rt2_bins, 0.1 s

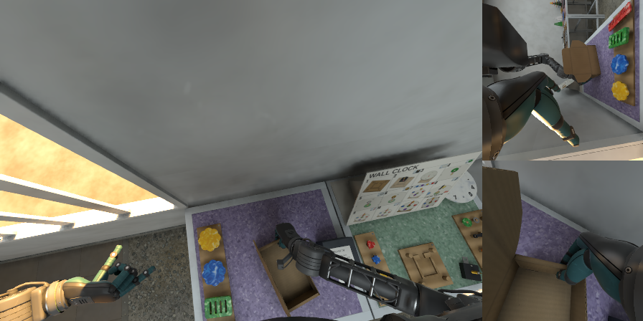R 187 -153 41, -22 15 -96, 98 -1 -22, 0, tips 13 35 124, 17 53 125, 6 45 63, -10 43 56. L 223 276 304, 63 -56 -54, 58 80 -15, 72, tips 15 12 123, 15 -106 124, 6 -43 75, -10 -40 66. Base. Head -11 69. Camera 215 -11 902, 36 -7 -93, -20 -98 0

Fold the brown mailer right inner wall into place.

0 129 123 128 128 129 107 254 128 128 128 128 128 128 128 128 128 128 128 128 128 128 128 128 128 128 66 128 128 128 128 128 128 128 128 128 128 128 128 128 128 128 128 128
